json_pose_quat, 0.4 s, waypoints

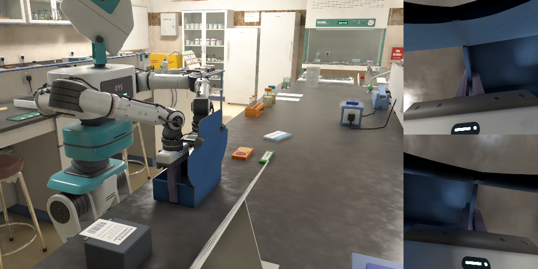R 476 -197 25, 1 0 -100, -3 -100 0, 10. L 476 29 18, 0 0 -100, -3 -100 0, 9. Base. Camera 938 -1097 544, -36 89 -29, 93 38 0
{"right": {"position": [0.476, -0.197, 0.025], "rotation": [0.001, -1.000, 0.015, -0.005], "gripper": 0.010}, "left": {"position": [0.476, 0.029, 0.018], "rotation": [0.002, 1.000, -0.017, 0.002], "gripper": 0.009}, "base": [0.000, 0.000, 0.000]}

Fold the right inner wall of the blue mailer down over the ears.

{"right": {"position": [0.477, -0.197, 0.018], "rotation": [0.001, -1.000, 0.015, -0.002], "gripper": 0.008}, "left": {"position": [0.476, 0.031, 0.014], "rotation": [0.000, 1.000, -0.019, 0.001]}}
